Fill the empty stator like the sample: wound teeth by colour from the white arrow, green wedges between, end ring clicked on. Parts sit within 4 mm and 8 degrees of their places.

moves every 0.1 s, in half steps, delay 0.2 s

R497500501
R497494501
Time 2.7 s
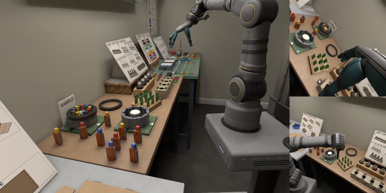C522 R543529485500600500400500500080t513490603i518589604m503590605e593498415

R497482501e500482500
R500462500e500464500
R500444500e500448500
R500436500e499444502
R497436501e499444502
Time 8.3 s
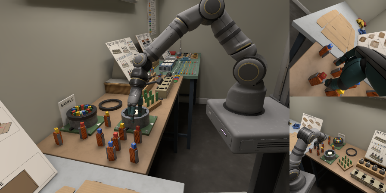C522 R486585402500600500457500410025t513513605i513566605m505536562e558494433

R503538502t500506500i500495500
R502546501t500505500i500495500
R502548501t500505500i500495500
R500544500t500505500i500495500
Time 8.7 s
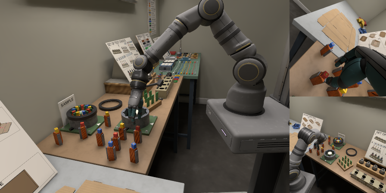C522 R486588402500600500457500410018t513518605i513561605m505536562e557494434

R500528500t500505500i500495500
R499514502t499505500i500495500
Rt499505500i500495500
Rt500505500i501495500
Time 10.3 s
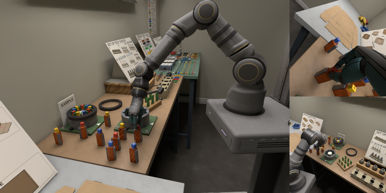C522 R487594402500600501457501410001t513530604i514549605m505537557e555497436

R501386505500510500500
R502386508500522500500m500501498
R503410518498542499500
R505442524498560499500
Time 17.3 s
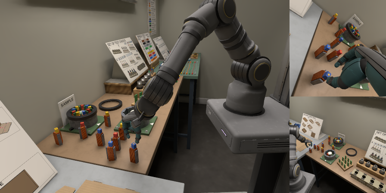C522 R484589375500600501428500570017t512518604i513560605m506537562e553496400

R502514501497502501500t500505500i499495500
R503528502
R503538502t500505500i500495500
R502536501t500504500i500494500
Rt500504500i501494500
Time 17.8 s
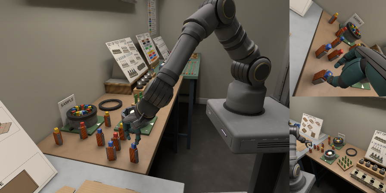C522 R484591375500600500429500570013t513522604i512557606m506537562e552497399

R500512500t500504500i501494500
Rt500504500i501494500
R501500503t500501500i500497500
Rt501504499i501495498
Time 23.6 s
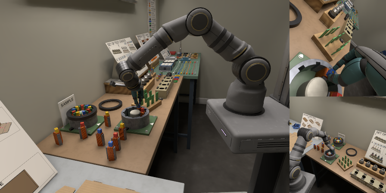C522 R487589447501600501545498589007t513525604i513550606m506538553e544503419

R458476371502470508500t500488500i499514500e499500458
R455492355503466511500t500491500m500499506e492508454
R453498351503462511500m499500505
R454500350503460511500m499500505
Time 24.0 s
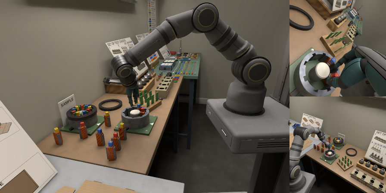C522 R481582430498600502532499595020t512516605i512561606m506537556e546501414

R453500351500456512500m500500504
R455500352499450513500
R454498354498446515500
R454500354496438519500
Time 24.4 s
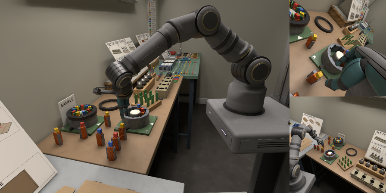C522 R473582404491600502509499600025t512513604i512565606m505537562e544503405

R454498354495434520500
R455500360493430519500e504510470
R456500365491428520500
R456500370487426518500
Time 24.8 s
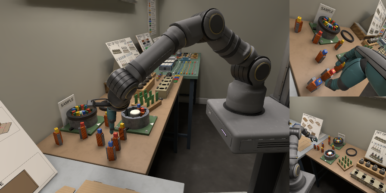C522 R465582380481598496474499597025t512513604i512565606m506537562e544506396

R459498373485426517500
R461498382486430515500
R464498395487436513500
R470500417487448511500
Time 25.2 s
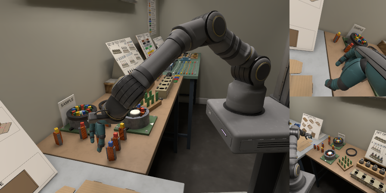C522 R457582357477595481437500578025t512513604i512565606m506537562e544508393

R477500440489462507500
R484498468492478505500
hold
hold
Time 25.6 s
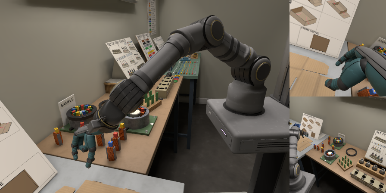C522 R453582342479593468417501556025t512513604i512565606m506537562e543511391

hold
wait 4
R500498504
hold
hold
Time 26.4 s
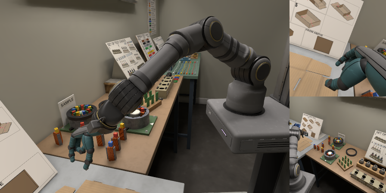C522 R452582341479592467416500554025t512513604i512565606m506537562e542512391

hold
hold
B503499496
B513497483
B526493465
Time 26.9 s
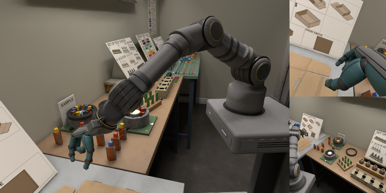C522 R452582342479592467416500554025t512513604i512565606m506537562e542512392

B538489449
B546486438
B550486433
B548486434
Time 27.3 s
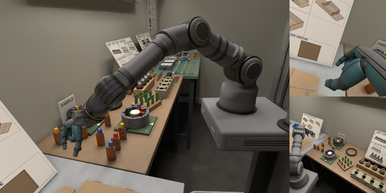C522 R438582358476592469421500561025t512513604i512565606m506537562e531512400

B542488443
B531491457
B518495475
hold
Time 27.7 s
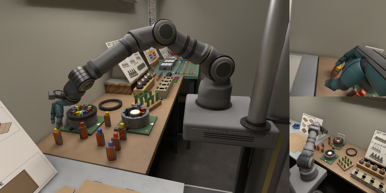C522 R410582396471592474433500575025t512513604i512565606m506537562e511512421

hold
hold
R499500502
hold
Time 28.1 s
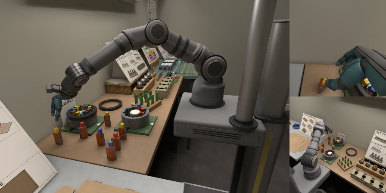C522 R406582406470592475437500577025t512513604i512565606m506537562e507512426

hold
hold
R498512499
R496524495
R494538494
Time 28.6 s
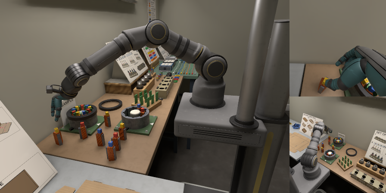C522 R406582406470592475437500577025t512513604i512565606m506537562e507512426

R498542496
R500532500
hold
hold
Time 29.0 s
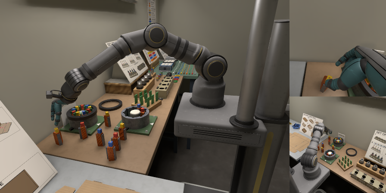C522 R405587405470592475437500577025t512513604i512565606m506537562e505515425

hold
hold
R499510502500496500500t500505500i500494500
R497520501500494500500
R497530501500494500500t500505500i500493500
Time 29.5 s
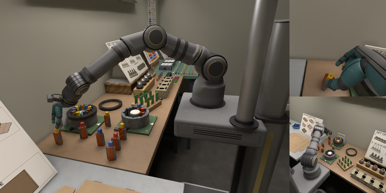C522 R405589405470592475437500577025t512513604i512565606m506537562e505516424

R499532502500494500500t500505500i500493500
R499526502t500504500i500493500
R501520503t500504500i501493500
Rt500505500i501493500
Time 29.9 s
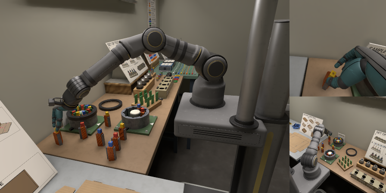C522 R405593405471592474434500575016t513518605i512558606m506537562e504518424

R502504501t500505500i501493500
Rt500505500i501493500
Rt500505500i500496500
Rt500502499i500495498
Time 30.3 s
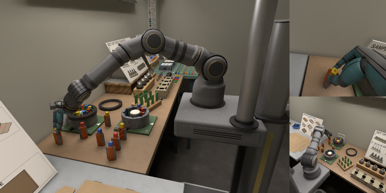C522 R405596405471592474433500575007t513523605i513550606m506537562e504519424

Rt500506498i501491496m500500499
Rt501510497i502487495m500500497
Rt501512496
R499494502m500500497
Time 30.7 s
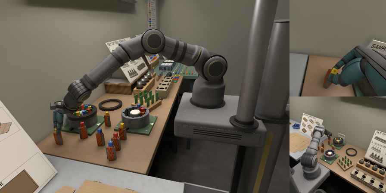C522 R405596405471592474433500575005t512524605i513547606m506537562e504519424

R499486502m500500497
R500464500t502511497
R502440501
R502414501m500500497
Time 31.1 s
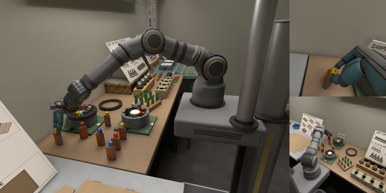C522 R405596405471592474433500575004t512526604i513547606m506537558e504519424

R502394504
R501382503
R503378502m500500498
R508378502500498500500
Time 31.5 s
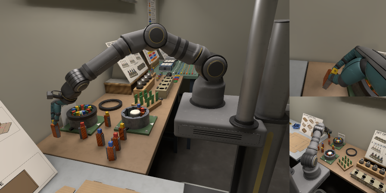C522 R405582405471592474433500575004t512525604i513547606m506537555e507511426

R521382501500494500500e533454519
R559402495500482500500e558428532
R601430490500470500500
R638462486500458500500
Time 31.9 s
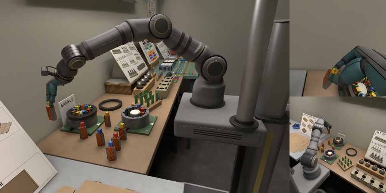C522 R406564405471592474433500574004t512525604i513547606m506537554e511506427

R658484484500452500500
R663496483501448498500
R662500482499448497500
R642502484499454497500
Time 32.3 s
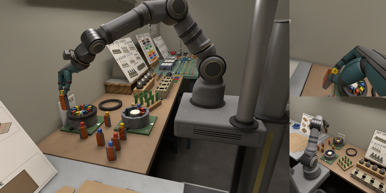C522 R425555402476592468419499559004t512525604i513547606m506537554e528490433

R618504488499462497500
R598504491501468498500
R590504493501470498500
R594502495500464500500
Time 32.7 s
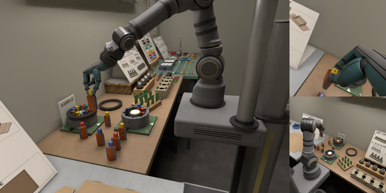C522 R450555399486592463406500535004t513525604i513547606m506537554e550481432

R596498499500458500500
R597494504498448499500
R594494514498438499500e560502528
R584496526498426499500e535500535
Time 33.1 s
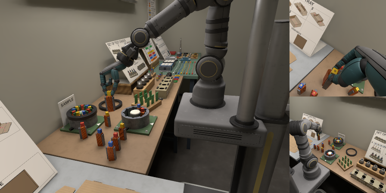C522 R466556397494593463401500516004t512525604i513547606m506537554e565480425

R565498539497418501500e501498531
R543498549498416499500
R522498557498416499500
R506498564501416498500
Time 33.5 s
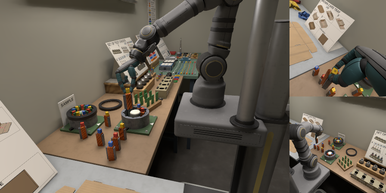C522 R481555400508592463402500478004t513525604i513547606m506537554e573480430

R493500570501416498500
R485500572501416498500
R482500573498418499500
R481504572498418499500
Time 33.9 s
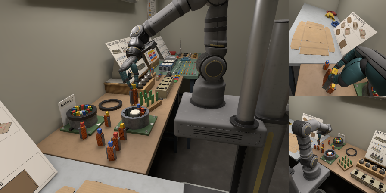C522 R484555412527592472428500430004t513525604i513547606m506537554e555480433

R483514571500420500500
R484532563501426498500
R489558547501446498500
R493576528500466500500
